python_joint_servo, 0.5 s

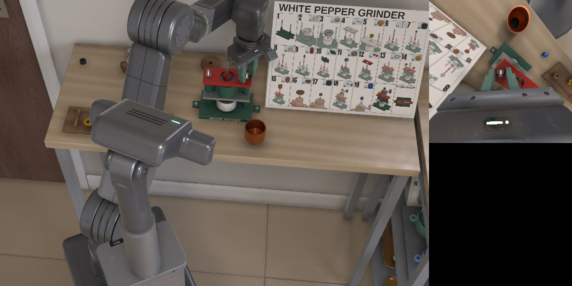R joints 50 41 72 0 67 -65, 370 -467 142, 0 0 -100, -27 96 0, 25. Torso joints 467. Base. Camera -630 86 1372, 54 -25 -80, -41 -91 1
arm.servo_j([0.865, 0.716, 1.263, -0.003, 1.163, -1.138])
arm.gripper.move(0.025)
torso.move(0.467)
base.move(0.000, 0.000, 0.000)

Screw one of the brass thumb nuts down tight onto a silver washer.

arm.servo_j([0.861, 0.667, 1.238, -0.003, 1.239, -1.151])
